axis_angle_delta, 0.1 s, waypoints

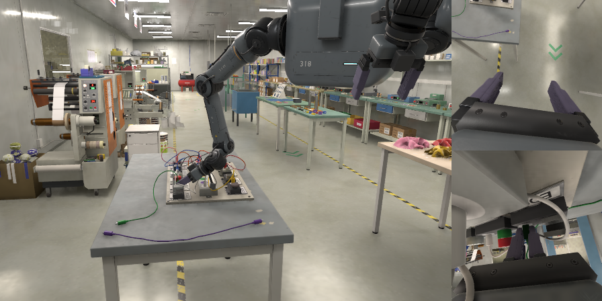R 12 -662 882, 31 -76 -58, 93 37 0, 13. L 307 180 1352, -41 -29 -87, -57 82 0, 94. Base. Camera 1130 310 1408, -81 -53 -24, -55 84 1

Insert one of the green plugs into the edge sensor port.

right position: 0.0 0.5 -1.3; rotation: 0.95 0.32 -0.02 4.9; gripper: 0.0
left position: 0.0 0.1 0.0; rotation: 0.91 -0.07 -0.42 0.2
base: 0.0 0.0 0.0
